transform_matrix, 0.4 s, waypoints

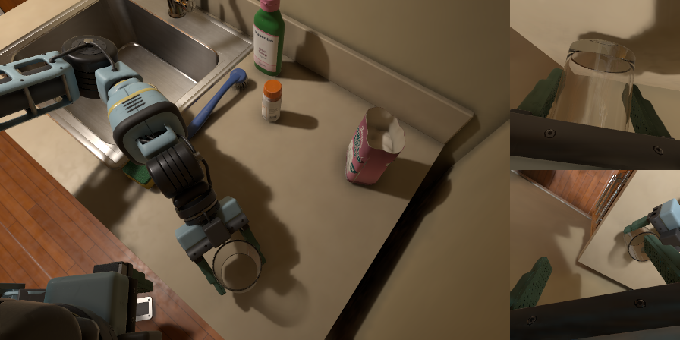R 432 -24 268, 0 0 -100, 0 100 0, 110. L 528 75 47, 40 -70 -59, 87 50 -1, 74. Camera 547 -14 611, 5 45 -89, 99 -11 0
right matrix: -1.000 0.001 0.000 0.432 0.001 1.000 0.000 -0.024 0.000 0.000 -1.000 0.268; gripper: 0.110
left matrix: -0.297 0.866 0.402 0.528 0.506 0.500 -0.703 0.075 -0.810 -0.005 -0.587 0.047; gripper: 0.074

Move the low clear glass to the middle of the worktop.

right matrix: -1.000 0.001 0.000 0.431 0.001 1.000 0.001 -0.024 0.000 0.001 -1.000 0.268
left matrix: -0.295 0.866 0.405 0.529 0.504 0.501 -0.704 0.076 -0.812 -0.004 -0.584 0.063; gripper: 0.070
